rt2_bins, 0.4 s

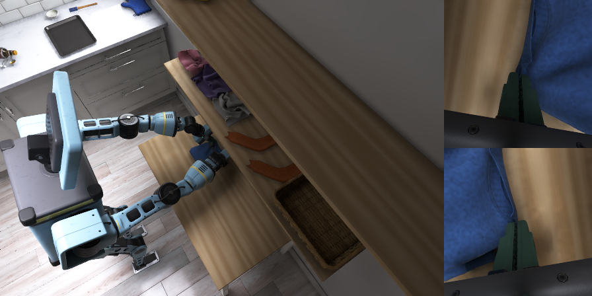R 726 -61 828, 49 32 -81, 86 0 52, 2. L 724 63 827, 49 -30 -82, -86 1 -51, 2. Base. Camera 322 -699 2236, 26 43 -87, 85 -53 -1

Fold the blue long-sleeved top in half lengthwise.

0 123 128 128 128 128 128 255 123 128 128 128 128 128 250 132 128 128
